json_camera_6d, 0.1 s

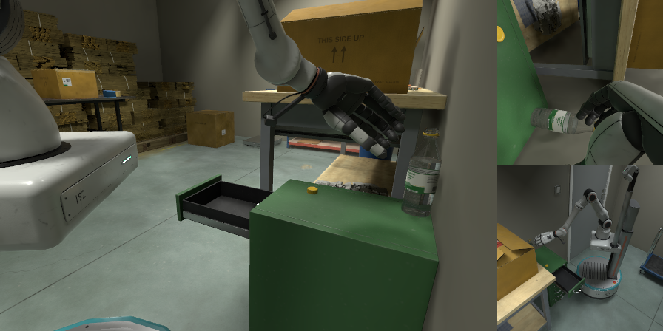R 295 -47 593, 67 71 -21, 54 -28 79, 88, tips 21 12 177, 30 121 178, 6 121 178, -18 122 173, -38 120 157. Camera 931, 0 -96 -29
{"arm": {"position": [0.295, -0.047, 0.593], "rotation": [-0.504, 0.648, 0.571, 0.541, -0.279, 0.794], "gripper": 0.088, "thumb": [0.021, 0.012, 0.177], "index": [0.030, 0.121, 0.178], "middle": [0.006, 0.121, 0.178], "ring": [-0.018, 0.122, 0.173], "little": [-0.038, 0.120, 0.157]}}

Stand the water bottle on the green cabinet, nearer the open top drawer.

{"arm": {"position": [0.325, -0.026, 0.630], "rotation": [-0.413, 0.756, 0.508, 0.492, -0.284, 0.823], "gripper": 0.088, "thumb": [0.021, 0.012, 0.177], "index": [0.030, 0.121, 0.178], "middle": [0.006, 0.122, 0.178], "ring": [-0.018, 0.122, 0.173], "little": [-0.039, 0.125, 0.155]}}
